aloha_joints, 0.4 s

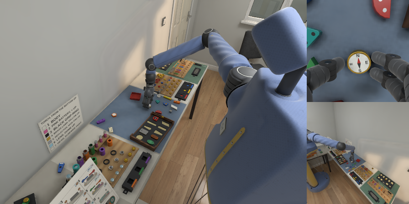R joints 88 85 -119 97 -60 -4 27, 517 -743 849, 0 0 -100, 28 96 0, 44, tips 0 -34 177, 15 32 178, -15 33 178. Torso joints 844. Base. Camera 383 504 1901, 6 -77 -63, -99 -14 7
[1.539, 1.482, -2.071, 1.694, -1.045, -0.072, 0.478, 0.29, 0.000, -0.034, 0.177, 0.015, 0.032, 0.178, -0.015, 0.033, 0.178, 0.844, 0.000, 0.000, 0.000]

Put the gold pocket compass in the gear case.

[1.529, 1.479, -2.073, 1.694, -1.029, -0.076, 0.474, 0.14, 0.000, -0.029, 0.177, 0.015, 0.025, 0.178, -0.015, 0.026, 0.178, 0.844, 0.000, 0.000, 0.000]
